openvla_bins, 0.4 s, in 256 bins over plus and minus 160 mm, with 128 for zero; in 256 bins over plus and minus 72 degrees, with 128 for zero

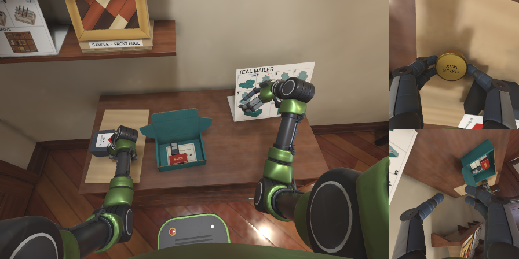R 216 -114 817, -61 28 74, -35 75 -57, 40, tips 0 -29 146, 12 28 147, -12 28 147. L -351 147 976, 0 49 87, -99 13 -8, 49, tips 0 30 144, 12 -37 146, -12 -36 146. Base. Camera 956, 0 -49 -87

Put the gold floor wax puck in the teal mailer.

128 128 128 128 128 128 80 128 128 128 128 128 128 128 128 128 128 117 108 128 128 128 69 128 128 128 128 128 128 128 128 128 128 128 128
